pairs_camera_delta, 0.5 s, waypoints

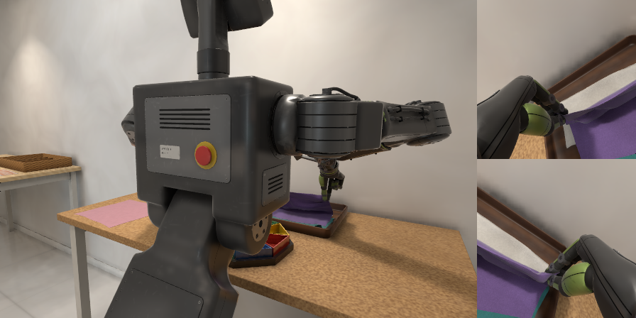R 320 138 1044, 1 96 30, 51 -26 82, 0, tips 14 38 125, 24 48 125, 6 46 125, -10 43 56, -22 42 51. L 145 122 1150, 16 96 25, -53 29 -80, 0, tips 15 -41 125, 25 -49 125, 6 -48 126, -11 -43 56, -22 -42 51. Base. Camera 386, 1 -99 -14

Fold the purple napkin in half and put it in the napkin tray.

R: position x=+16 y=-27 z=+22 rotation rx=+1.2 ry=+0.4 rz=-0.7 thumb thumb_x=+6 thumb_y=+39 thumb_z=-20 index index_x=-7 index_y=-18 index_z=-9 middle middle_x=-2 middle_y=-17 middle_z=-11 ring ring_x=+0 ring_y=+0 ring_z=+0 little little_x=+0 little_y=+0 little_z=+0 | L: position x=+16 y=-27 z=+23 rotation rx=+1.5 ry=+0.2 rz=-0.9 grip=+1 thumb thumb_x=+5 thumb_y=-37 thumb_z=-20 index index_x=-8 index_y=+18 index_z=-9 middle middle_x=-2 middle_y=+18 middle_z=-12 ring ring_x=+0 ring_y=+0 ring_z=+0 little little_x=+0 little_y=+0 little_z=+0 | base forward=+0 left=+0 turn_left=+0.0
